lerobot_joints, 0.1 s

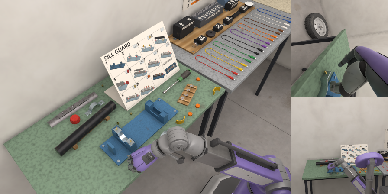R joints -42 127 110 7 -77 -57, 512 425 59, 59 -2 -81, 3 100 0, 23, tips 15 18 122, 15 77 123, 6 36 87, -9 31 78, -18 32 70. Torso joints 229. Base. Camera 198 694 929, 45 -48 -75, -75 -66 -2
{"j1.pos": -41.8, "j2.pos": 126.6, "j3.pos": 109.9, "j4.pos": 6.5, "j5.pos": -77.1, "j6.pos": -57.1, "grip.pos": 25, "thumb_x.pos": 15.2, "thumb_y.pos": 18.1, "thumb_z.pos": 122.0, "index_x.pos": 15.1, "index_y.pos": 76.9, "index_z.pos": 123.0, "middle_x.pos": 6.2, "middle_y.pos": 36.2, "middle_z.pos": 86.6, "ring_x.pos": -8.8, "ring_y.pos": 31.0, "ring_z.pos": 78.4, "little_x.pos": -18.1, "little_y.pos": 32.2, "little_z.pos": 69.9, "t1.pos": 229.0, "forward.pos": 0.0, "left.pos": 0.0, "turn_left.pos": 0.0}

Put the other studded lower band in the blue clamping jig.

{"j1.pos": -40.8, "j2.pos": 124.3, "j3.pos": 100.1, "j4.pos": 7.4, "j5.pos": -75.4, "j6.pos": -58.6, "grip.pos": 25, "thumb_x.pos": 15.3, "thumb_y.pos": 18.0, "thumb_z.pos": 122.0, "index_x.pos": 14.8, "index_y.pos": 76.7, "index_z.pos": 123.1, "middle_x.pos": 6.3, "middle_y.pos": 36.3, "middle_z.pos": 85.9, "ring_x.pos": -8.8, "ring_y.pos": 30.9, "ring_z.pos": 77.8, "little_x.pos": -17.8, "little_y.pos": 32.6, "little_z.pos": 70.3, "t1.pos": 228.9, "forward.pos": 0.0, "left.pos": 0.1, "turn_left.pos": 0.0}
